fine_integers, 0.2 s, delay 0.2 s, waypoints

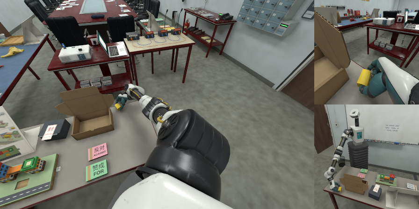R 551 -491 34, 26 54 -80, 90 -43 0, 27, tips 15 18 124, 15 76 125, 6 44 69, -10 40 62, -21 40 55. Base. Head -65 48. Camera 27 -74 729, 28 -60 -75, -90 -43 0
55096,-49147,3419,-22769,-14456,-7601,2701,1478,1771,12440,1484,7586,12521,642,4359,6932,-1004,4042,6172,-2070,3955,5549,0,0,0,-11258,8374

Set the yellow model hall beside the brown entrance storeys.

55010,-48966,6419,-22756,-14355,-7665,1258,1690,3963,11943,1775,5389,12007,644,4362,6449,-996,4129,5704,-2114,4053,5227,-10,-35,-8,-11252,8374
